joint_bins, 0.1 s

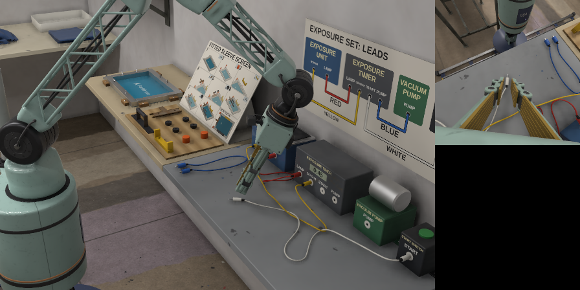R joints 37 37 98 0 69 -1, 557 -392 65, -32 24 -92, 58 81 0, 22. Torso joints 30. Base. Camera -151 -1519 886, 43 78 -46, 88 -48 0

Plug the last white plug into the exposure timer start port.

128 130 130 128 125 128 32 128 128 128 128
